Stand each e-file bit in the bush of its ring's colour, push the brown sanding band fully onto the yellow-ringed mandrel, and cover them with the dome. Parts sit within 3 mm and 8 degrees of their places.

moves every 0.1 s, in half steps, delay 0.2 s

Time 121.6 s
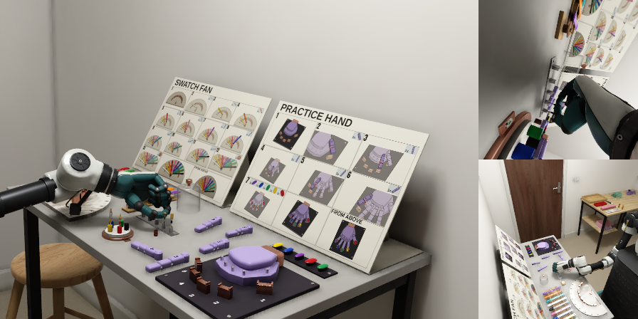C515 R469621569579546458547500588000t518537606i519551607m507544568r490541561l478540555e356608525

Rt500498500r500500503
Rm499500504l500500502
Rr500500502
Rr500500502
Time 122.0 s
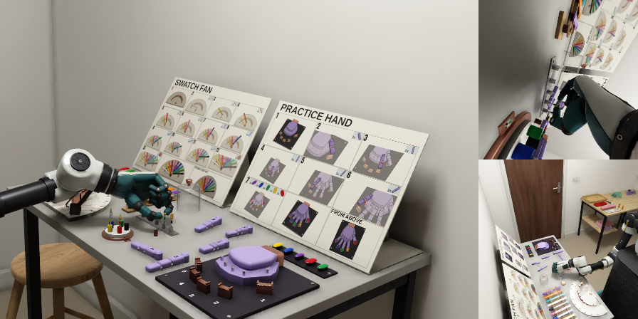C515 R469621569579546458547500588006t518531606i518562607m507543571r490541563l478540557e356608525

Rm500500501l501500501
hold
R499494501506504506500r500499501
R500488500514510514500
R499478501522516520500
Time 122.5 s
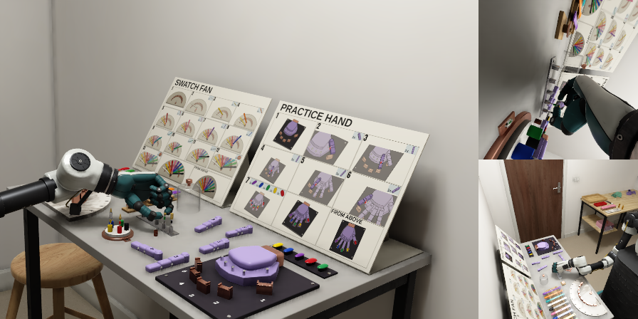C515 R469621569579546458547500588006t518531606i518562608m506544574r490541565l479540559e356608525

R499474501527518524500
R497472503527520527500l500499501
R497468503525518526500
R497466503525518526500
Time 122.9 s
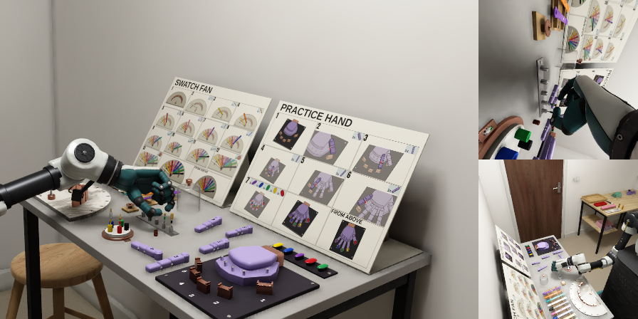C515 R469619569569560459555495584006t518531606i518562608m506544574r490540566l479540559e359607527

R497466500527518524500
R499464499527520524500
R500466497525520526500
R503468494525520526500
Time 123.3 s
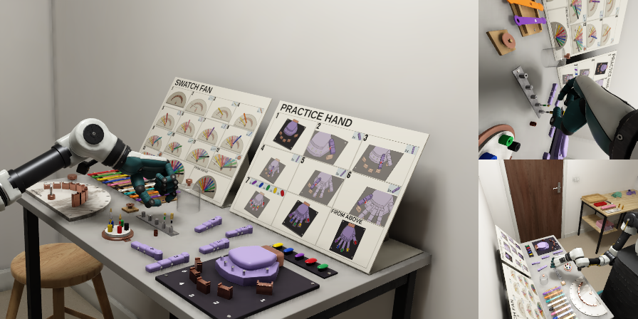C515 R468614570552577463566491575006t518531606i518562608m506544574r490540566l479539560e366605530

R506472489525520526500
R510478485527518527500
R513486482527518527500
R513490482527520524500
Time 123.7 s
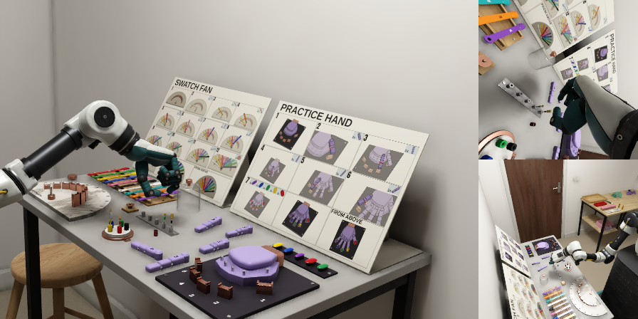C515 R468609569533590473577491564006t518531606i518562608m506544574r490540566l479539560e375603529

R511494483527520524500
R510496485527518524500
R509494486525518526500
R506496489521516521500
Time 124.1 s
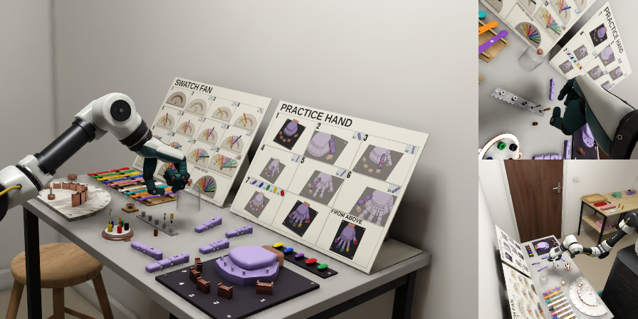C515 R470608566514598487585495552006t518531606i518562608m506544574r490540566l479539560e385599521

R504496493
R501498496
R499496499
hold
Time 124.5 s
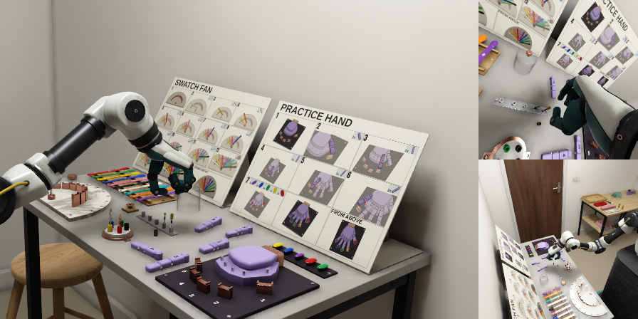C515 R472608564500600500590500543006t518531606i518562608m506544574r490540566l479539560e391596514

hold
Rt500499501i499502502
Rt500493508i497510511
Rt501478517i497526517
Rt501466516i497534513
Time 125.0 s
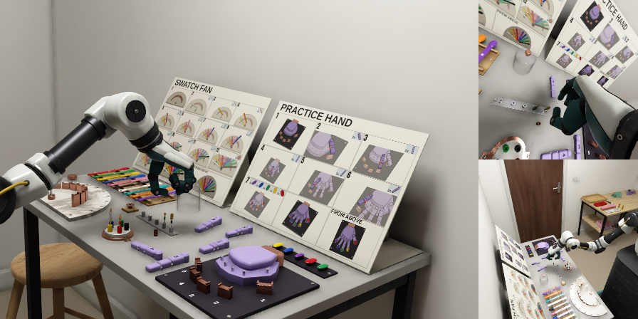C515 R472608564500600500590500543008t518531607i518564609m506544574r490540566l479539560e391596514

Rt500466508i500528505
Rt498478501
Rt497490499i501508499
Rt497496499
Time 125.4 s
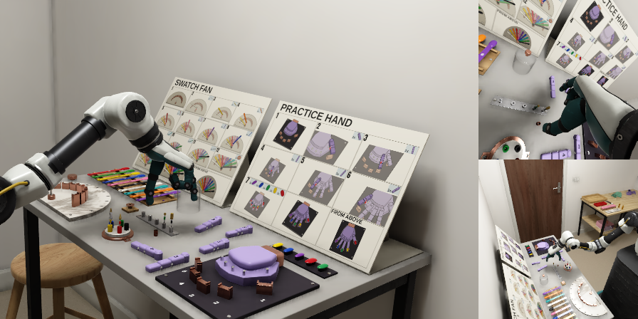C515 R472608564500600500590500543062t518495624i515600625m506544574r490540566l479539560e391596514

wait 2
R499498501t500505501i500497501
R500500503t500517502i500489502
R500506503t500517501
R499508501t500513500i500486500
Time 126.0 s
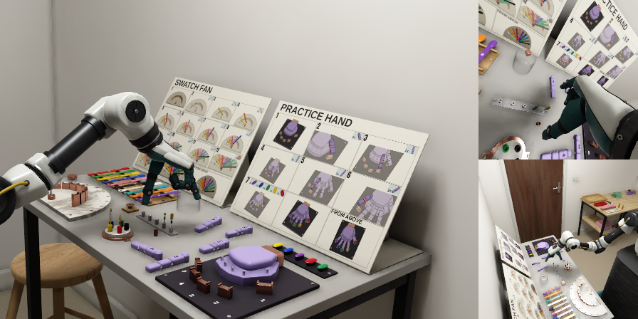C515 R472608564500600500590500543070t515489623i515605624m506544574r490540566l479539560e391596514

R497506500t500511500i500489500
Rt500514500i500489500
Rt500516500i500488500
Ri500489500
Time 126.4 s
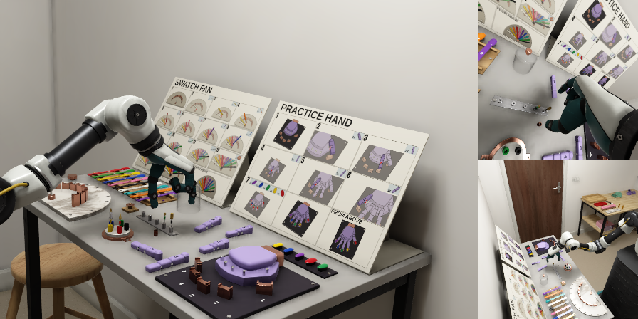C515 R472610564500600500590500543043t515508624i515588625m506544574r490540566l479539560e391596514

Rt500509500i500489500
Rt500508500i500488500
Rt500508500i500488500
Rt500502499i500495499r500500499l500501499
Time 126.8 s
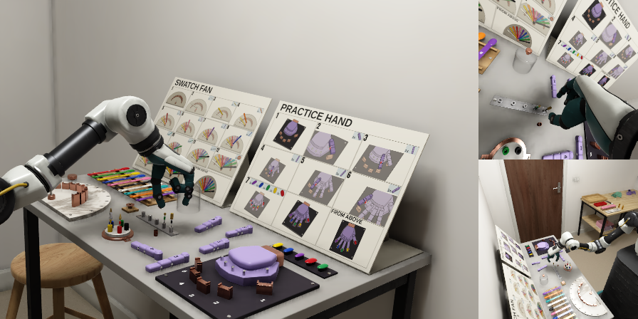C515 R472610564500600500590500543021t515523624i515575626m506544574r490540566l479539560e391596514

Rt500501500i500497500r500501500l500501500
Rt500501499i500497499
Rt500504499i500495499m500500498r500501498l501500498
Rt500499500i500499500m500500501r500499500l501500500
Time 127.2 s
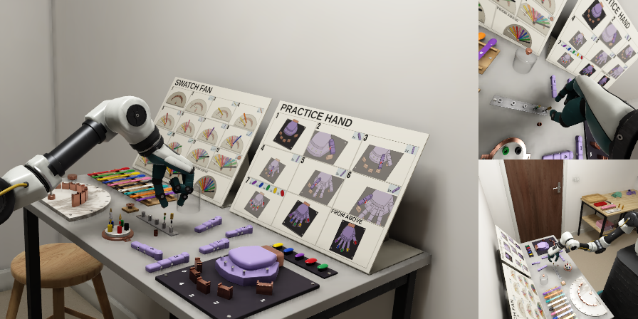C515 R472610564500600500590500543010t515529624i516565625m506544574r490540566l478539559e391596514

Rt500502500i500498500m500500499r500500499l500500499
Rt500500501i500500501m500500501r500500501l500500501
Rt500502500i500498500
R497504500t500499500i500501500
R497516500t500500501
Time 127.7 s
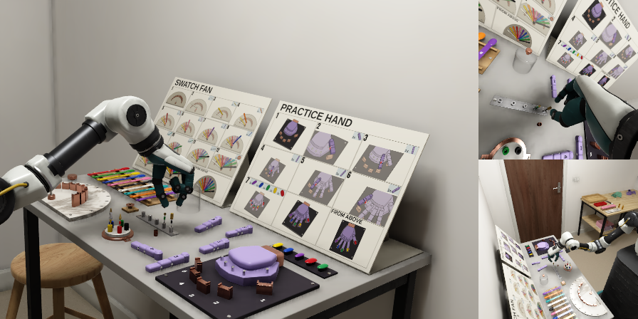C515 R472610564500600500590500543006t515531624i516562625m506544573r490540565l479539559e391596514

R496526499i500501500
R497528500t500501500
R497522500
R497512500501500499500
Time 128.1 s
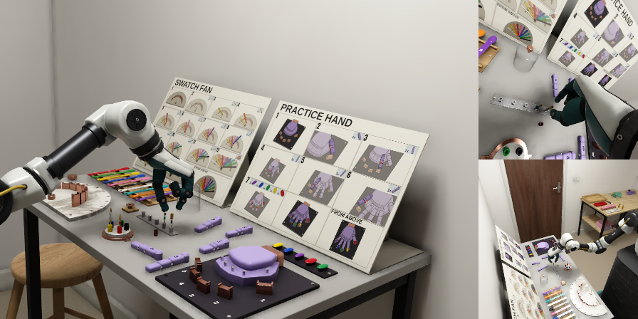C515 R472613564500600500590500543007t515531625i516562625m506544574r490540566l479539559e389597513

R497506500
hold
hold
hold
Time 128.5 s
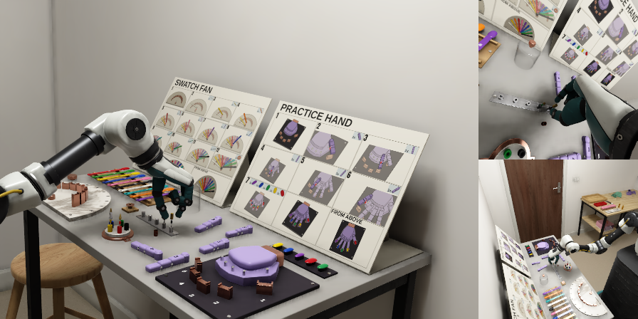C515 R472617564500600500590500543006t515532624i516562625m506544574r490540566l479539559e388598513

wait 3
Rt500504500i500496500
hold
Rt500504500i500496500
Ri500497500
Rt500503499i500496499m500500499r500500499l500500499
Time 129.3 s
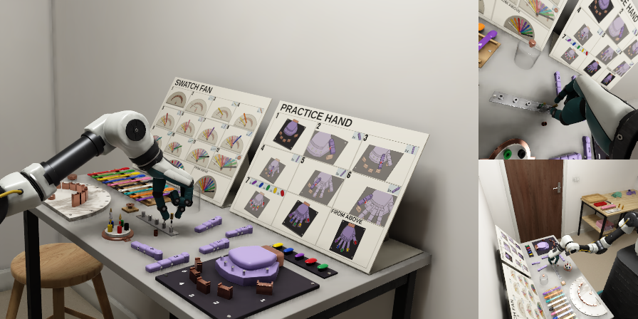C515 R472617564500600500590500543002t515534624i516560625m506544574r490540566l479539559e388598513

Rt499502500i500498500m500500501r500499500l500499500
Rt500503499i501497499m500500499r500500499
Rm500500497r500500498l500500498
Rt501503499i501496499r500500497l501501497
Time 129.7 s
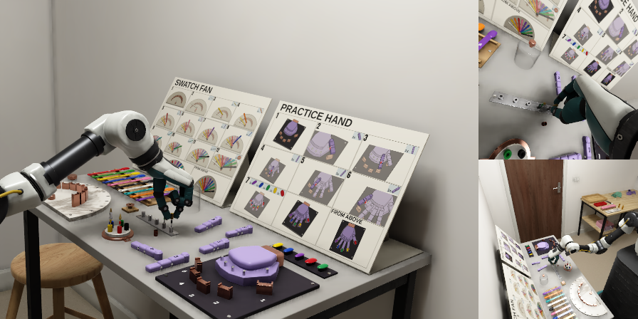C515 R472617564500600500590500543000t515537624i516556625m506544574r490540565l479539559e388598513

Rt501503499i500497499m500500497r500500497
Rm500500497l500501498
Rr500501498
hold
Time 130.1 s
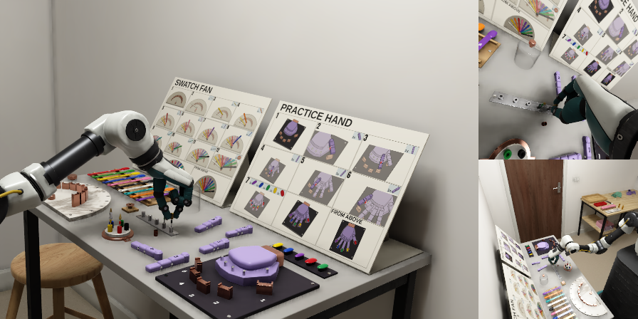C515 R472617564500600500590500543000t515537624i517556625m506544571r490540563l479540557e388598513

hold
R496494499
hold
R497490497
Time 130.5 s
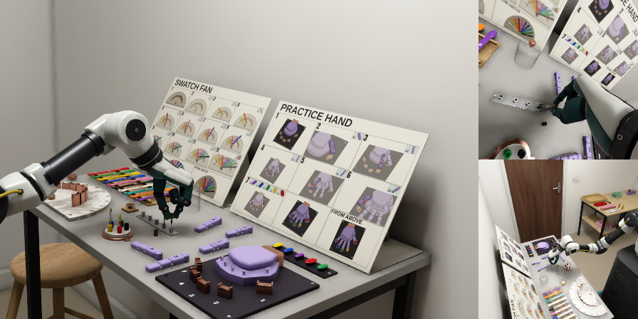C515 R472617564500600500590500543000t515537624i516556625m506544569r490541561l478540555e388598513

R499484499
R497476500
R494470500
R487464498
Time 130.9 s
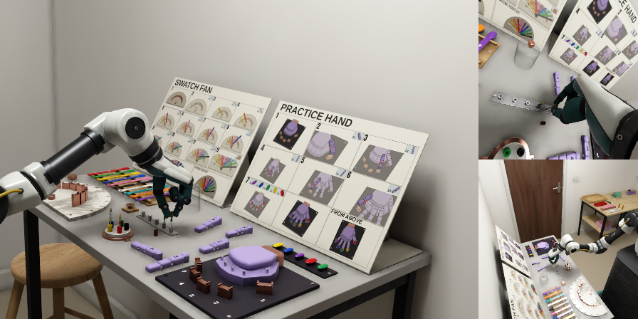C515 R472615563500600500590500543000t515537624i516556625m506544569r490541561l478540555e388598512

R477460497500502500500
R451470492500510500500
R428484487500518500500
R417494484499524501500
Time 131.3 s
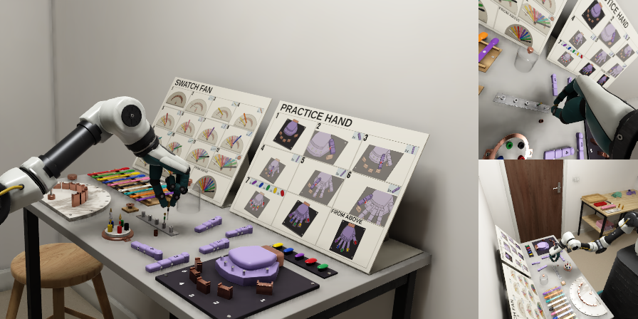C515 R469609563500600500591500542000t515537624i516556625m506544569r490541561l478540555e389597512

R420494487499526501500
R431498489499526501500
R444500491500524500500
R462504493500516500500
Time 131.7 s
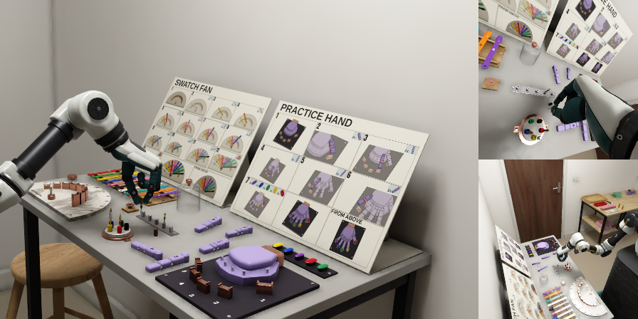C515 R454608560500600500596500527000t515537624i516556625m506544569r490541561l478540555e379603513

R476506496
R487506498499502501500
hold
hold
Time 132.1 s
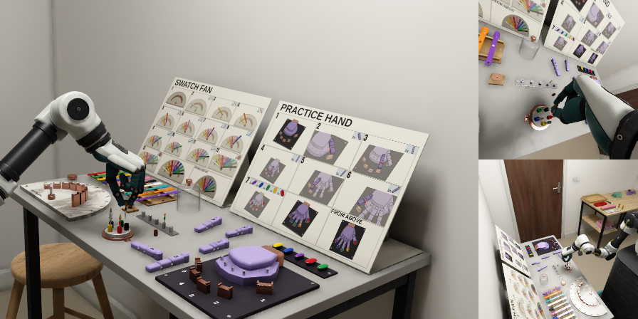C515 R448609559500600500598500518000t515537624i516556625m506544569r490541561l478540555e370606517

hold
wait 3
R500498500
R506500500
R507502499
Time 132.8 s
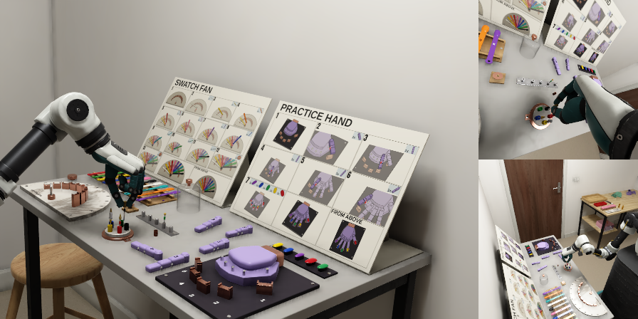C515 R447610559500600500598500518000t515537624i516556625m506544569r490541561l478540555e369606517

R506504500
R500504500
R499506501
R496506501
